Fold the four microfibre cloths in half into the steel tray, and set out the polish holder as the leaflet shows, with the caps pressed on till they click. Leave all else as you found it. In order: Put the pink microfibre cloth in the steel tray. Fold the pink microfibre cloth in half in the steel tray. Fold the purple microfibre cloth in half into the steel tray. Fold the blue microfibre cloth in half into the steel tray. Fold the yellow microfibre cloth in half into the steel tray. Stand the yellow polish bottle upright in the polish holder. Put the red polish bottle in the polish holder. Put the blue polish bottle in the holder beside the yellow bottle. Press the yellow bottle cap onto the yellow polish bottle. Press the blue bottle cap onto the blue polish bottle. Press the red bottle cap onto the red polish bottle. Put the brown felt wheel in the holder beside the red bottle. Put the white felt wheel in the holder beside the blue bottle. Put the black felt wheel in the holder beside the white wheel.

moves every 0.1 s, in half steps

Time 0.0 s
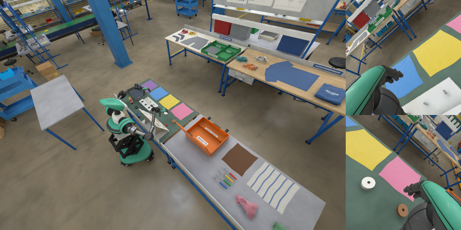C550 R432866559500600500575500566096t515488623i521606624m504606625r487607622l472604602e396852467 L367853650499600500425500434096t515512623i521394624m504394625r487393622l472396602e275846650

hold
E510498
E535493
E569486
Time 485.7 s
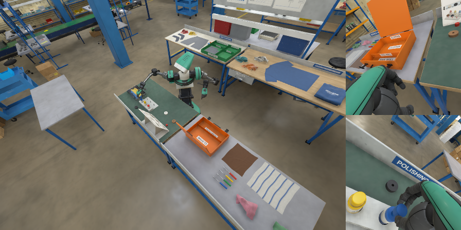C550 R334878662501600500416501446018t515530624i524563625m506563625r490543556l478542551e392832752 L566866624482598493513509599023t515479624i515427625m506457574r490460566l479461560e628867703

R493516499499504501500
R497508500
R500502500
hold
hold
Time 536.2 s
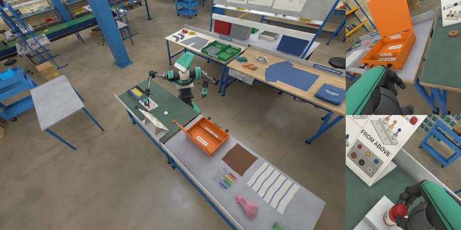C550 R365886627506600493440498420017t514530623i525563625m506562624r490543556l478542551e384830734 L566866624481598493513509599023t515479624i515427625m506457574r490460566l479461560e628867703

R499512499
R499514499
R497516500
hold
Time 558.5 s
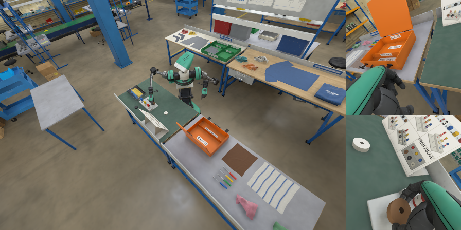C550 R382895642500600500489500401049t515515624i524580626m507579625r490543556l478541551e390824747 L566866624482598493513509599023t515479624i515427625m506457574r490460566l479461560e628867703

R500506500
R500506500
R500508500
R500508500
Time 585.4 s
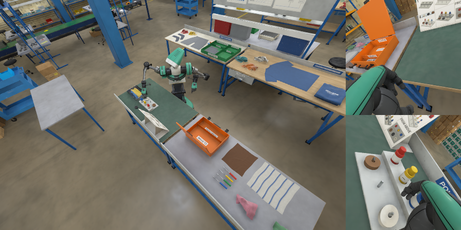C550 R351889678500600500486500401074t514502624i523591626m506591625r490540566l479539559e360819784 L534866659482598494514509599023t515479624i515427625m506457574r490460566l479461560e597867738

R498462496501506499500e502504507
R497464497501506499500
R497464497500506500500
R493464493500506500500
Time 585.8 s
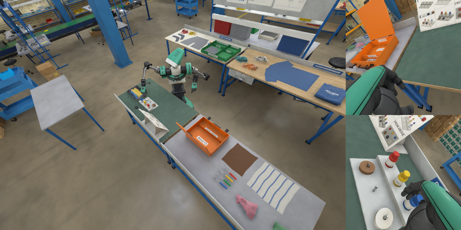C550 R351881678500600500482500402075t514502624i523591626m506591625r490540566l479539559e361819784 L534866659482598494514509599023t515479624i515427625m506457574r490460566l479461560e597867738

R490466488500508500500
R484468482500510500500
R477470478500508500500
R474476475500508500500
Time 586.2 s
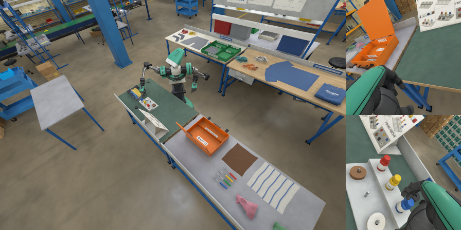C550 R347874674500600500476500403075t514502624i523591626m506591625r490540566l479539559e359818781 L534866659481598494514509599023t515479624i515427625m506457574r490460566l479461560e597867738

R474484475500508500500
R474492475500508500500
R474498475500508500500
R474498475499506501500
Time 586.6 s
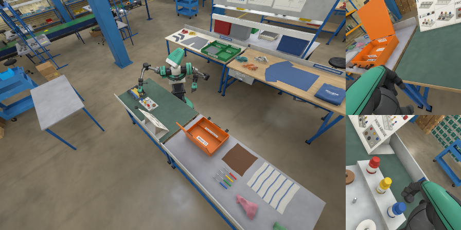C550 R342872669501600501470501405075t514502624i523591626m506591625r490540566l479539559e356819776 L534866659481598494514509599023t515479624i515427625m506457574r490460566l479461560e597867738

R472498474499506501500
R471500473500506500500
R469500474500506500500
R469500474500506500500
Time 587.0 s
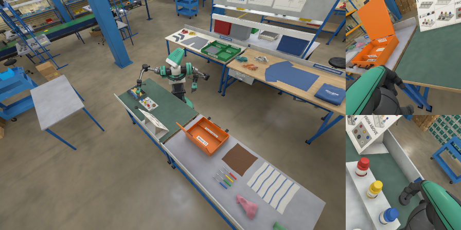C550 R335871663501600500466501406075t514502624i523591626m506591625r490540566l479539559e354820769 L534866659481598494514509599023t515479624i515427625m506457574r490460566l479461560e597867738

R471498473499506501500
R469500471499506501500
R468500473500506500500
R469500474500506500500
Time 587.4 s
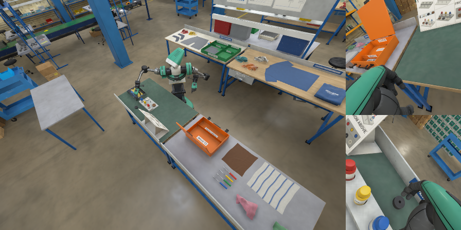C550 R329871657501600500462501408075t514502624i523591626m506591625r490540566l479539559e352822763 L534866659481598494514509599023t515479624i515427625m506457574r490460566l479461560e597867738

R472498474499508501500
R472498474499508501500
R472500474
R471504476500504500500
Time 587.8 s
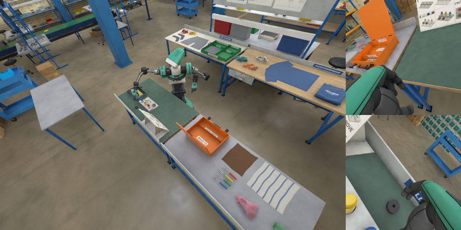C550 R323871651501600500458500409075t514502624i523591626m506591625r490540566l479539559e350825756 L534866659481598494514509599023t515479624i515427625m506457574r490460566l479461560e597867738

R471508476500504500500
R469514474500504500500
R471518473
R472522474499504501500
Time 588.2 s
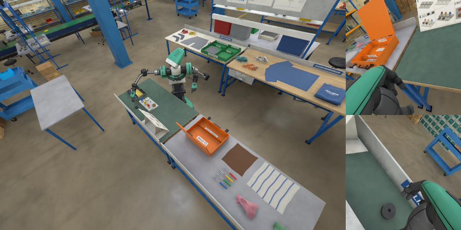C550 R316874645501600500455501411075t514502624i523591626m506591625r490540566l479539559e350828748 L534866659481598494514509599023t515479624i515427625m506457574r490460566l479461560e597867738

R475526477
R480528481499504501500
R484528485
R487528491500502500500
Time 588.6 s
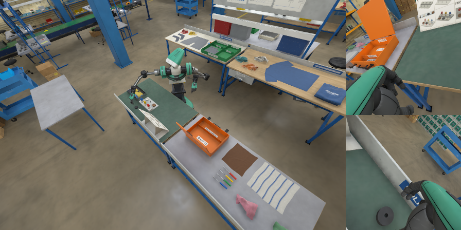C550 R312880641501600500453500412075t514502624i523591626m506591625r490540566l479539559e350831743 L534866659482598494514509599023t515479624i515427625m506457574r490460566l479461560e597867738

R491528492
R494530495
R496534496
R496538496
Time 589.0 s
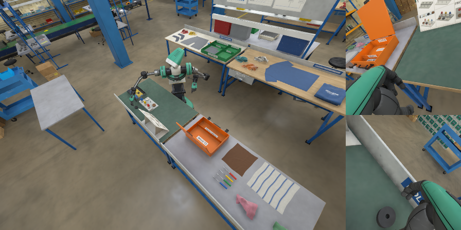C550 R310887640501600500453500412075t514502624i523591626m506591625r490540566l479539559e350833740 L534866659481598494514509599023t515479624i515427625m506457574r490460566l479461560e597867738

R496540496
R497540497
R499538499
R500530500
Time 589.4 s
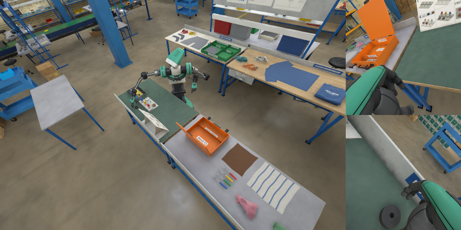C550 R309896639501600500453500412075t514502624i523591626m506591625r490540566l479539559e350835738 L534866659481598494514509599023t515479624i515427625m506457574r490460566l479461560e597867738

R500518500
R499508501
R500502500
hold
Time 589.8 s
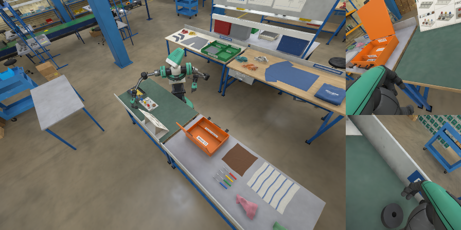C550 R309898639501600500453500412075t514502624i523591626m506591625r490540566l479539559e350835738 L534866659481598494514509599023t515479624i515427625m506457574r490460566l479461560e597867738

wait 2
R500502500
R500504500
R499508501
R500510503501502501500
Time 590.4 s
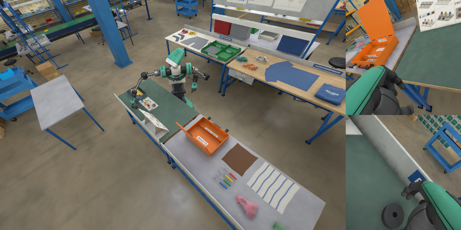C550 R309899639501600500453500412075t514502624i523591626m506591625r490540566l479539559e350836738 L534866659481598494514509599023t515479624i515427625m506457574r490460566l479461560e597867738

R501510501
R500510500
R500512500
R500512500
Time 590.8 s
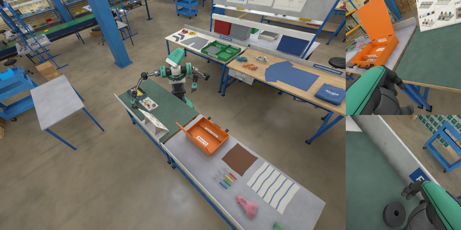C550 R309902639500600501452501412075t514502624i523591626m506591625r490540566l479539559e350836737 L534866659481598494514509599023t515479624i515427625m506457574r490460566l479461560e597867738

R500510500
R499510501
R501512501
R501512501
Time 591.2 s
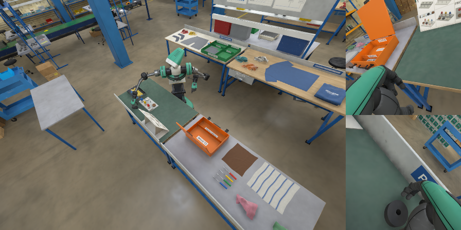C550 R309905639500600501452501412075t514502624i523591626m506591625r490540566l479539559e350837737 L534866659481598494514509599023t515479624i515427625m506457574r490460566l479461560e597867738

R500510500
R499510501
R501510501
R501508501
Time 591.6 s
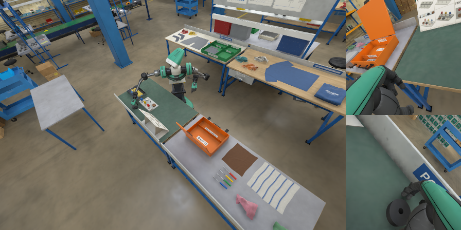C550 R309907639500600500452500412075t514502624i523591626m506591625r490540566l479539559e351837736 L534866659481598494514509599023t515479624i515427625m506457574r490460566l479461560e597867738

hold
hold
hold
Rt501505500i500496500m500496500
Rt501511500i500491500m500490500
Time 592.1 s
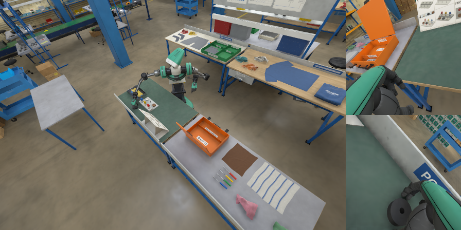C550 R309907639500600500452500412070t515504624i523589626m506589625r490540566l479539559e351837736 L534866659481598494514509599023t515479624i515427625m506457574r490460566l479461560e597867738

Rt500513500i500489500m500488500
Rt500512500i500489500m500488500
Rt500502500i500499500m500499500
Rt500506500i500498500m500498499r500500498l500500499
Rt501512499i500497500m500496499r500500497l501500497
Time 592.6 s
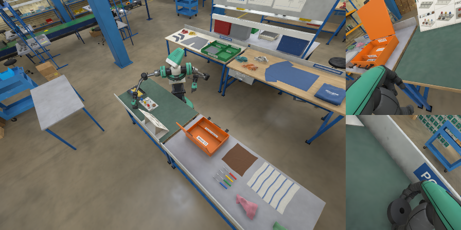C550 R309907639500600500452500412052t515514624i523581626m506580626r490540566l479539559e351837736 L534866659481598494514509599023t515479624i515427625m506457574r490460566l479461560e597867738

Ri500495499m500494498
Rt501513498i500492499m500492498r500500497l501501497
Rt500512498r500500497
Rt500513498m500492499l500500498
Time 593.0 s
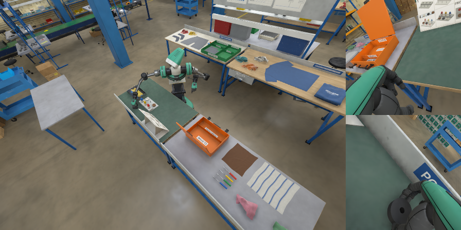C550 R309907639500600500452500412049t515515624i524579625m506579625r490540562l479540555e351837736 L534866659482598494514509599023t515479624i515427625m506457574r490460566l479461560e597867738

Rr500500497l500500498
Rl500500498
hold
Rr499501498l500501498
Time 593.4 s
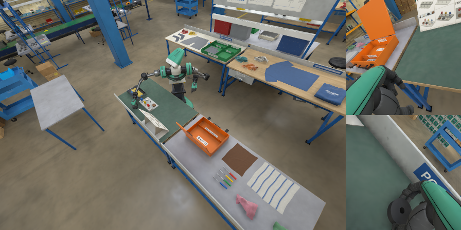C550 R309907639500600500452500412049t515515624i524579625m507579625r491540559l479540553e351837736 L534866659482598494514509599023t515479624i515427625m506457574r490460566l479461560e597867738

R500496500
R500492500
R500484500499500501500t501513498r500501498l500501499
R499472501
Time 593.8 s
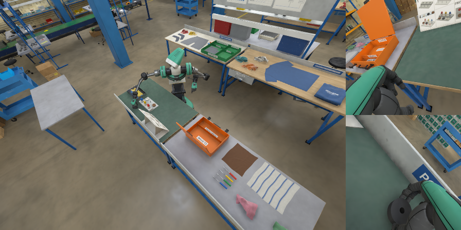C550 R309905639500600500452500412049t515515624i524579625m507579625r490542557l478541551e350837737 L534866659482598494514509599023t515479624i515427625m506457574r490460566l479461560e597867738

R499464501
R501460501
R503460500
R503460500
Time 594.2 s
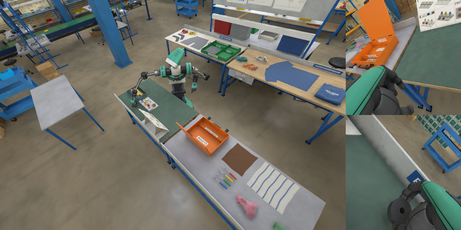C550 R310897639499600500452500412049t515515624i524579625m507579625r490542556l478542551e350835739 L534866659482598494514509599023t515479624i515427625m506457574r490460566l479461560e597867738

R501460501
R501462501500498500500
R503462500
R504462501
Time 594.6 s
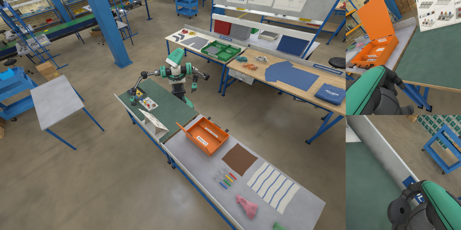C550 R310889639499600500453499412049t515515624i524579625m507579625r490542556l478542551e350833740 L534866659482598494514509599023t515479624i515427625m506457574r490460566l479461560e597867738

R507462504500498500500
R512458505
R516458507500496500500
R520458508500496500500
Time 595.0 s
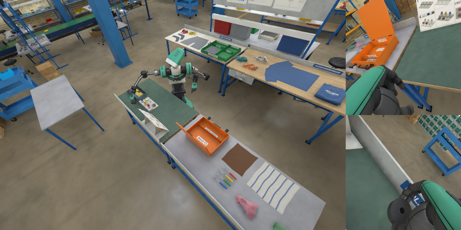C550 R313880641499600500455499411049t515515624i524579625m507579625r490542556l478542551e350831743 L534866659482598494514509599023t515479624i515427625m506457574r490460566l479461560e597867738

R522462509
R523468511500496500500
R524474512e498498517
R526482510501496499500e501500517
